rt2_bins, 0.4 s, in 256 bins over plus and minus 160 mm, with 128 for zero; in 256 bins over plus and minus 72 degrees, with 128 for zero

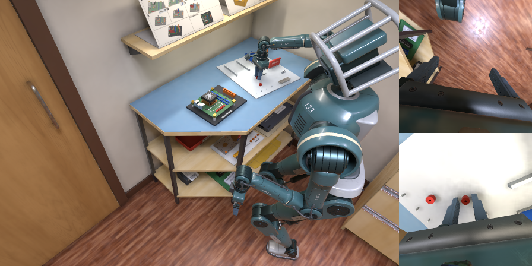R 345 -531 827, 0 1 -100, 59 -80 0, 28. L 290 229 670, 0 0 -100, 0 100 0, 110. Base. Camera 274 792 1697, 22 -65 -73, -95 -31 -2

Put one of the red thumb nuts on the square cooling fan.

0 128 128 128 128 128 128 235 128 128 128 128 128 128 0 128 128 128
